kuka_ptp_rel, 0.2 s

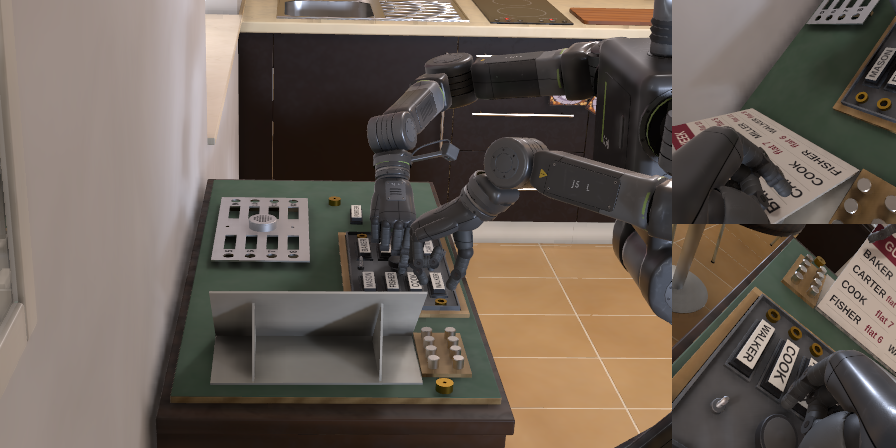R joints 79 33 -89 99 95 -52 -30, 424 -11 40, 0 0 -100, -1 100 0, 35, tips 15 12 125, 14 81 126, 6 44 70, -10 41 62, -22 39 56. L joints 95 84 -90 127 78 -57 22, 401 301 145, 0 0 -100, -91 41 0, 14, tips 15 -26 124, 15 -68 125, 7 -43 74, -10 -40 66, -21 -39 59. Torso joints 282. Base. Camera 607 1761 804, -4 -93 -37, -100 3 3

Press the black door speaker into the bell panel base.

R: PTP_REL {A1 0.17, A2 0.08, A3 0.13, A4 0.06, A5 0.19, A6 -0.20, A7 -0.01}
R: GRIP(35.3)
R: SET_middle({middle_x 0.0, middle_y 0.0, middle_z 1.0})
R: SET_ring({ring_x 0.1, ring_y 0.0, ring_z 1.3})
R: SET_little({little_x 0.8, little_y -0.1, little_z 1.2})
L: GRIP(14.7)
